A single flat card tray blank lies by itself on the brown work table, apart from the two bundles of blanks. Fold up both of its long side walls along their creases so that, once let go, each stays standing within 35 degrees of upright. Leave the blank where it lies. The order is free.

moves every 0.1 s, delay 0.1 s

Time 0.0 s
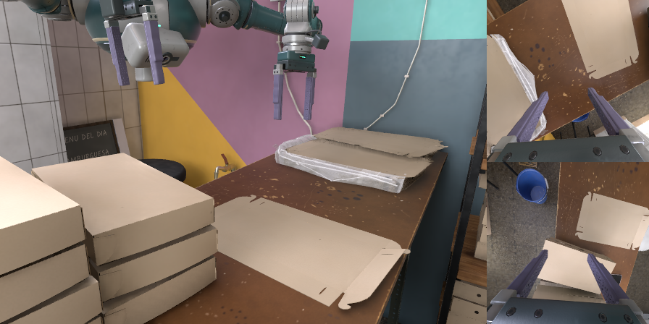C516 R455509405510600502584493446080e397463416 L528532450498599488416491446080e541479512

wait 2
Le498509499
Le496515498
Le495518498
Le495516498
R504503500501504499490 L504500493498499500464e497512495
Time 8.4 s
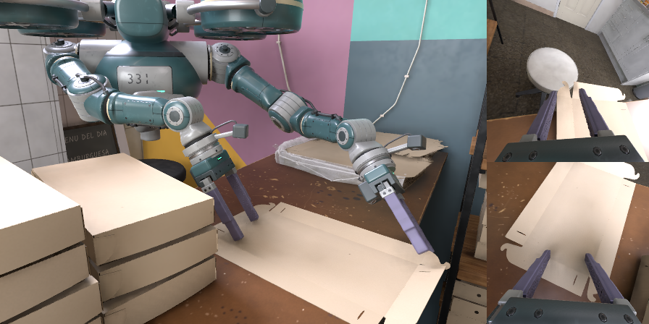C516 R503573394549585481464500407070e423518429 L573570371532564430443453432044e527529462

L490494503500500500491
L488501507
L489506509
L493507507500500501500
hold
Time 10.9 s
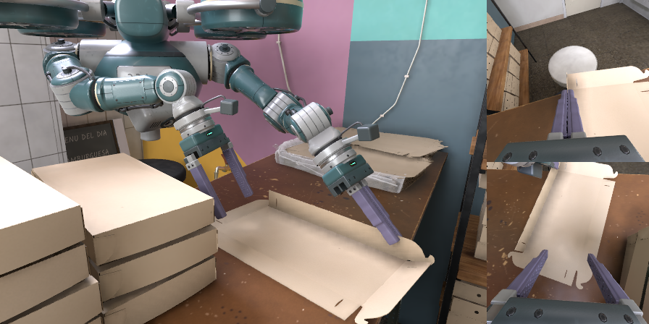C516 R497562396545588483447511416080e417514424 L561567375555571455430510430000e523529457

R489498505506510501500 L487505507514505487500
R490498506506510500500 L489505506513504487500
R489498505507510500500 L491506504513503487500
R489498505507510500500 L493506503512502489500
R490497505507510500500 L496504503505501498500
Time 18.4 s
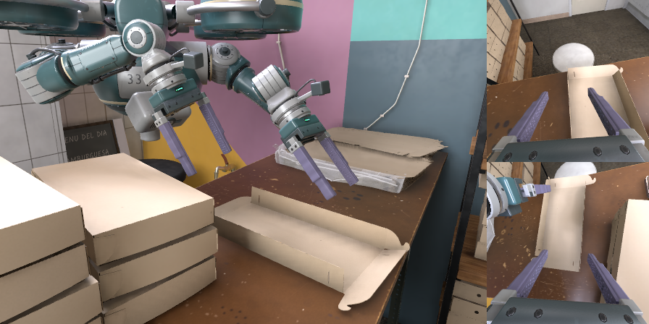C516 R486543400547588489438524426080e406508418 L545553393553572455436500423080e529532467

done
